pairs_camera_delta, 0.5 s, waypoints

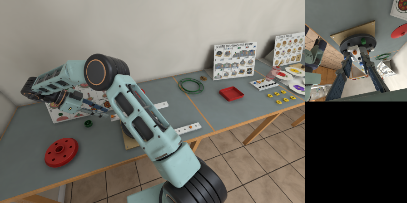R -250 54 673, 69 37 63, -26 -68 69, 31. Base. Camera 728, 0 -70 -71

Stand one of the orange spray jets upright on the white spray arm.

position x=+22 y=+16 z=+20 rotation rx=+0.0 ry=+0.4 rz=+0.4 | base forward=+0 left=+0 turn_left=+0.0
